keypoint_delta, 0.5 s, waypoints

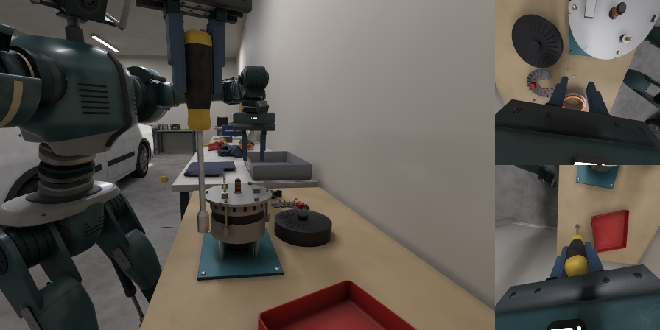R -55 -38 280, 0 100 2, 89 -1 46, 29. L 18 107 675, 0 100 1, -100 0 2, 36. Base. Camera 327, 0 19 98, 100 0 0

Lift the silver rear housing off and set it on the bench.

R500500500525500513474500487 L502480390533500548471501450
